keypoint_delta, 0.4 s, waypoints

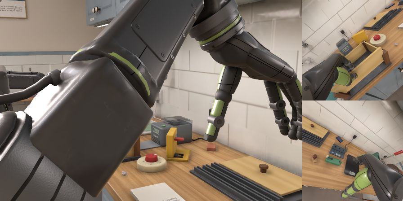R 139 113 400, -1 100 0, 98 1 20, 96, tips 15 -12 123, 21 106 124, 4 106 125, -13 107 122, -28 104 102. L -239 292 1117, 16 99 -2, -95 15 -27, 0, tips 16 -38 123, 21 -53 126, 3 -51 125, -13 -48 121, -27 -48 108. Base. Camera 406, 0 17 99, 100 1 0

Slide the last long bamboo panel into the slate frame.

R500500500500500500500500500 L500511500t499464480i497525486m501507496r501504498l500500500 B500500500
